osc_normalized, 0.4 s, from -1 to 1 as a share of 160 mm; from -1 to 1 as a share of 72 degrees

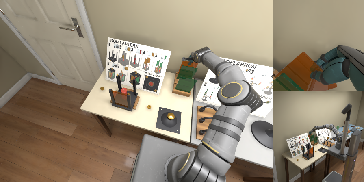R 709 5 152, 10 0 -99, 99 -2 10, 0, tips 12 35 104, 21 46 105, 6 46 105. Base. Head 16 56. Camera 9 178 748, 54 15 -83, 28 -96 0

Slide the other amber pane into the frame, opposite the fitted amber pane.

[-0.002, 0.000, 0.413, 0.000, 0.000, 0.000, 1.00, 0.000, 0.000, 0.000, 0.000, 0.000, 0.000, 0.000, 0.000, 0.000, 0.000, 0.000, 0.000, 0.000, 0.000]
